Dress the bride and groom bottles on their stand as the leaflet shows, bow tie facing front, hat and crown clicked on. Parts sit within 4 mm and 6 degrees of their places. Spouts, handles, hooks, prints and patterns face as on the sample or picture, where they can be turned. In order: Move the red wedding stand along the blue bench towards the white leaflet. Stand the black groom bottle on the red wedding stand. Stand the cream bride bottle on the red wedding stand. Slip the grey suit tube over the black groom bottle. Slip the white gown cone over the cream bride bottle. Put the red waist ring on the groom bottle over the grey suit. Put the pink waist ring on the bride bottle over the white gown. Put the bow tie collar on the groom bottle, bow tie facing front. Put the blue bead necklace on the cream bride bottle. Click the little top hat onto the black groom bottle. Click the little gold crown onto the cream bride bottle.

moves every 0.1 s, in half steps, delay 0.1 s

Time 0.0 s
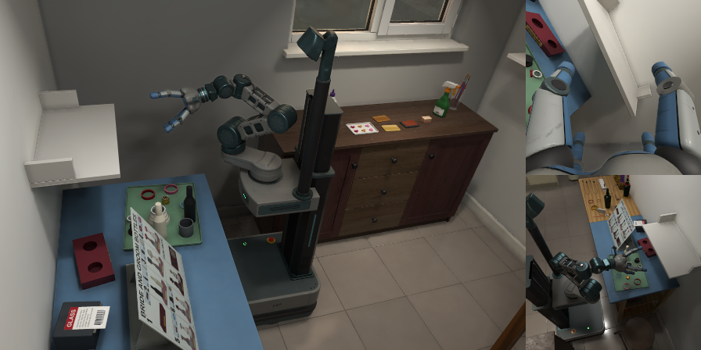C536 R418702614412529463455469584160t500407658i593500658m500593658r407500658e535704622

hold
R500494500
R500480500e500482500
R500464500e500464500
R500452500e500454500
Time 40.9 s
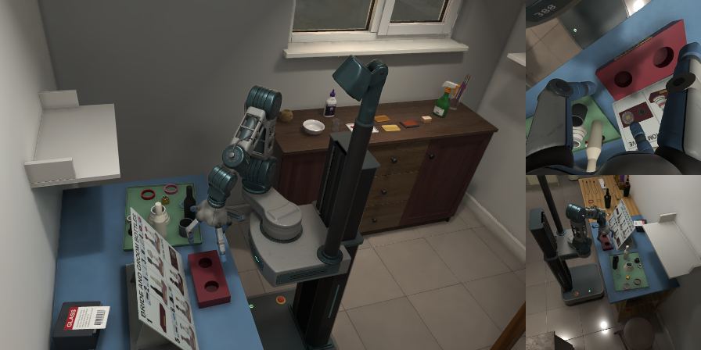C536 R472764515480598501417484446085t500451658i624500638m500555658r376500638e514658564

R495482538507484509500t500506500m500487500e529500528
R493482537509484509500t500502499m500496499e529502528
R493482537509484509500t500512496i498500502m500484495r502500502e527502527
R494482536509484509500t500502499i500500499m500496499r500500499e527502527
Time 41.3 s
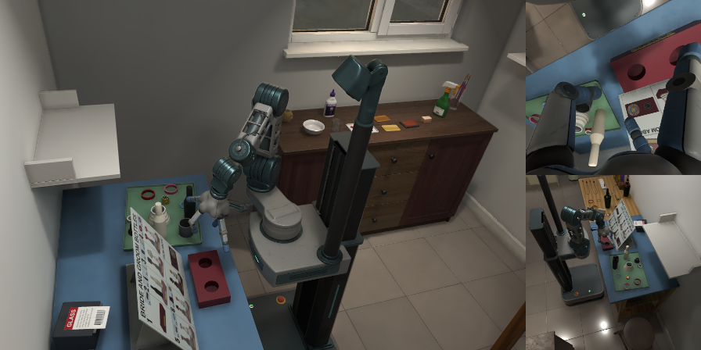C536 R471760523474596504426482436062t500461657i624500638m500542658r376500638e520658570

R493484537509484509500t500509498i498500502m500484496r502500502e529500524
R493484537511484509500t500495502i501500499m500503502r499500499e532500520
R493482537511484509500e534500518
R494482536511484509500e536502516
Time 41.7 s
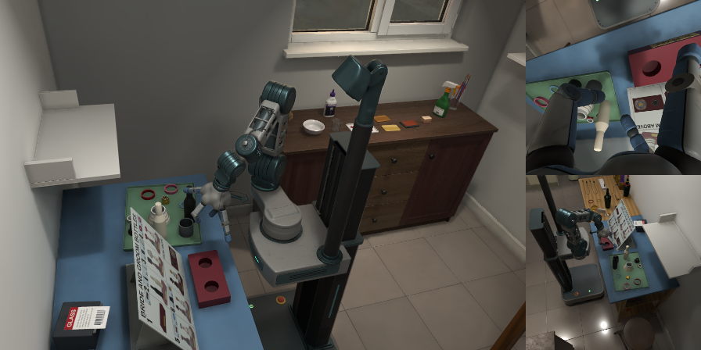C536 R470756531467594506435482426044t500468656i623500639m500531655r377500639e527658576

R493484537509484509500e537500514
R493484537511484509500e532500518
R491484539511484509500
R491486537511484507500
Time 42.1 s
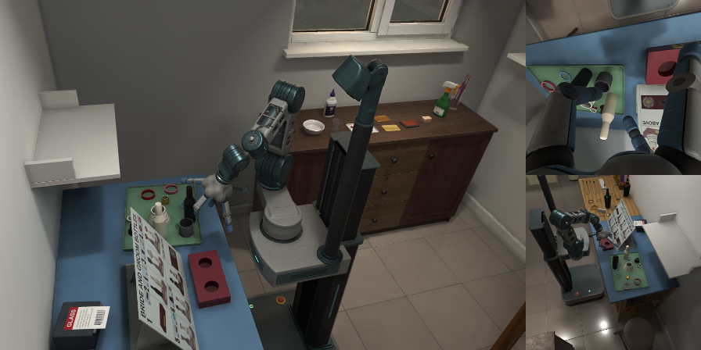C536 R468753539460591508446484417056t500462657i624500638m500537657r376500638e534658579

R493486539511486507500
R491486539511486507500e533504512
R491486539511486507500e542500501
R491486539511488507500e543500497
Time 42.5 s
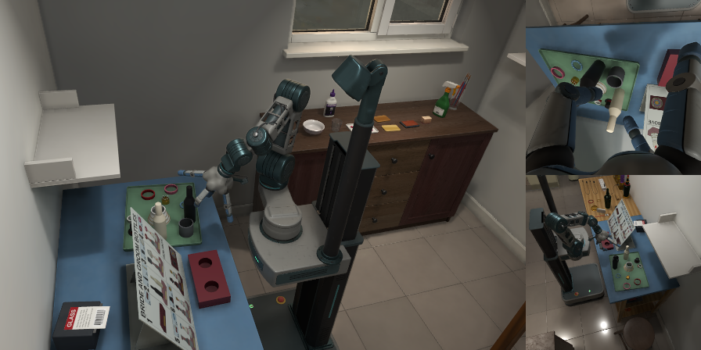C536 R466749547454588510457488410056t500462657i624500638m500538657r376500638e540660584

R489488537509488507500e539500497
R489490539509488507500e537500494
R489490541509488505500e535500490
R487494539509490505500e530500485
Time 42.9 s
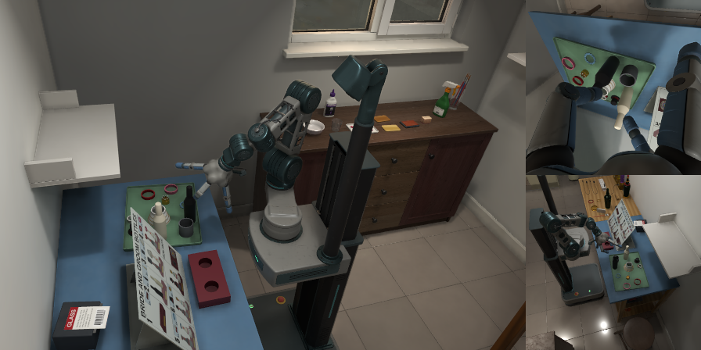C536 R464747555448585512466493406056t500462657i624500638m500538657r376500638e548660583

R484496536509490505500e524500483
R482504532507492505500e512498481
R483510526507494505500e500496480
R488512515e496496483
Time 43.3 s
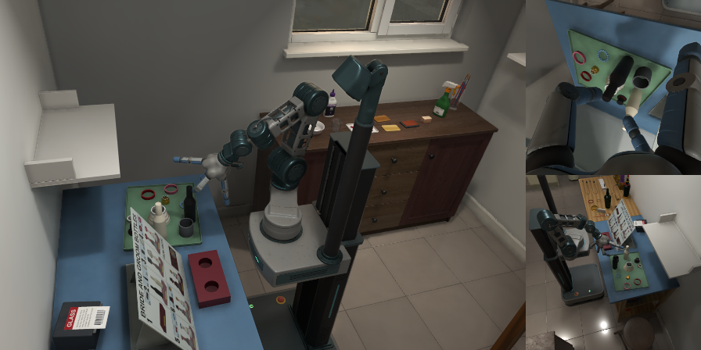C536 R460746563444582514474498404056t500462657i624500638m500538657r376500638e553659580

R493504505502498502500
hold
R500500500
hold
